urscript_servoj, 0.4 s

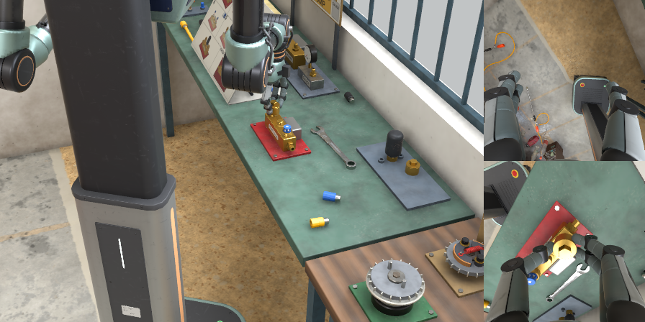R joints -1 -3 88 -3 -87 14, 411 -219 80, 0 0 -100, 97 -24 0, 25, tips 0 -22 145, 12 19 146, -12 21 146. L joints -25 5 129 0 -89 92, 332 270 195, 25 8 -97, -1 -100 -8, 126, tips 0 75 145, 12 -74 147, -12 -74 147. Torso joints 931. Base. Camera -1138 -523 1043, 78 20 -59, 24 -97 -1
servoj([-0.0141, -0.0499, 1.5369, -0.0474, -1.5184, 0.2449]) # right
rq_move(204) # right
set_thumb([0.000, -0.022, 0.145]) # right
set_index([0.012, 0.019, 0.146]) # right
set_middle([-0.012, 0.021, 0.146]) # right
servoj([-0.4444, 0.0951, 2.2464, -0.0031, -1.5550, 1.5996]) # left
rq_move(0) # left
set_thumb([0.000, 0.075, 0.145]) # left
set_index([0.012, -0.074, 0.147]) # left
set_middle([-0.012, -0.074, 0.147]) # left
set_torso([0.931])
set_base([0.000, 0.000, 0.0000])

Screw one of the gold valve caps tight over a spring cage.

servoj([-0.0155, -0.0467, 1.5338, -0.0419, -1.5152, 1.1336]) # right
rq_move(234) # right
set_thumb([0.000, -0.001, 0.137]) # right
set_index([0.012, 0.002, 0.140]) # right
set_middle([-0.012, 0.004, 0.140]) # right
servoj([-0.4445, 0.0944, 2.2474, -0.0038, -1.5557, 1.5991]) # left
set_base([0.000, 0.000, 0.0004])
